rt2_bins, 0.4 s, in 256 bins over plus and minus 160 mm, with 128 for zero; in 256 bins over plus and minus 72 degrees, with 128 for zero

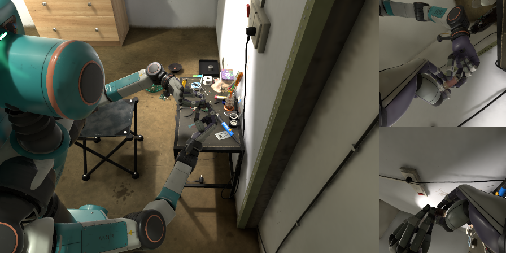R 521 392 602, -21 77 60, 97 26 0, 13, tips 15 33 121, 24 62 122, 7 61 123, -8 29 65, -17 31 57. L 512 399 630, 99 -9 -10, 8 100 -3, 21, tips 17 -31 121, 24 -66 123, 7 -66 123, -8 -29 64, -18 -31 56. Camera 486 -317 1223, -2 70 -72, 100 2 0

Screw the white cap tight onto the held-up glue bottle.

0 128 128 128 128 128 128 255 128 128 128 128 128 128 128 128 128 128 128 128 128 128 128 128 128 128 128 128 128 168 127 131 129 128 126 128 128 127 128 127 128 137 128 127 137
